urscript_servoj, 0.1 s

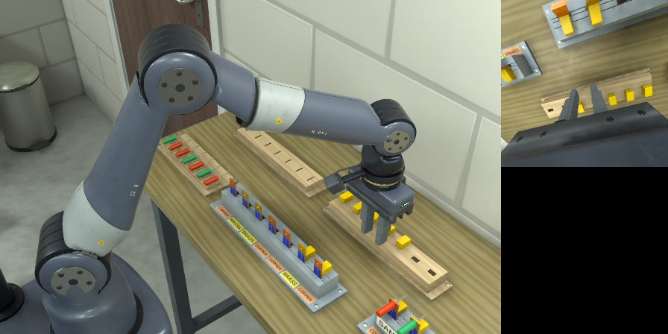R joints 29 38 72 0 70 -24, 502 -243 76, 0 0 -100, 8 100 0, 25. Torso joints 463. Base. Camera -112 -703 827, 47 62 -62, 77 -63 -4
servoj([0.5042, 0.6622, 1.2631, 0.0023, 1.2204, -0.4213])
rq_move(197)
set_torso([0.463])
set_base([0.000, 0.000, 0.0000])

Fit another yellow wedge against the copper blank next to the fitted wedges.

servoj([0.5061, 0.7692, 1.1034, 0.0022, 1.2679, -0.4232])
